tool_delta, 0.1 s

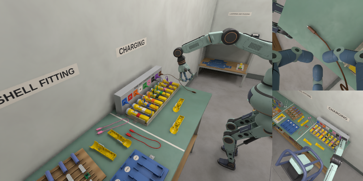R 413 586 1062, 35 90 -26, -74 44 50, 19, tips 0 -17 133, 15 9 132, -15 9 132. Base. Camera 679, -2 53 85, 100 4 0

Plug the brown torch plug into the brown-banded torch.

R502498510510507514501t500500500i500500500m499500500 B500500500
